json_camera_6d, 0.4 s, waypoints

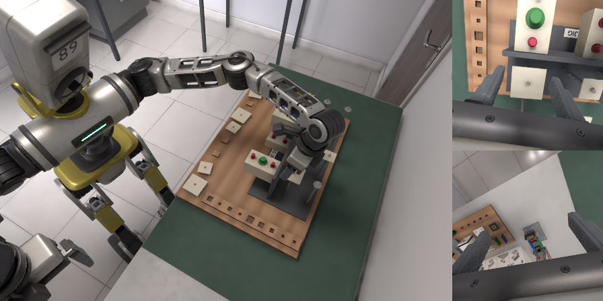R -280 226 458, 0 55 83, 67 -62 41, 110. L 180 45 784, -16 47 87, 57 -67 47, 64. Base. Camera 877, 0 -55 -83
{"right": {"position": [-0.280, 0.226, 0.458], "rotation": [-0.742, -0.559, 0.368, 0.670, -0.618, 0.411], "gripper": 0.110}, "left": {"position": [0.180, 0.045, 0.784], "rotation": [-0.803, -0.574, 0.162, 0.574, -0.670, 0.471], "gripper": 0.064}, "base": [0.000, 0.000, 0.000]}

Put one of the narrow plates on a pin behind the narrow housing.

{"right": {"position": [-0.279, 0.225, 0.459], "rotation": [-0.743, -0.559, 0.369, 0.670, -0.618, 0.412], "gripper": 0.110}, "left": {"position": [0.100, 0.015, 0.792], "rotation": [-0.268, -0.860, 0.434, 0.951, -0.164, 0.262], "gripper": 0.064}, "base": [0.000, 0.000, 0.000]}
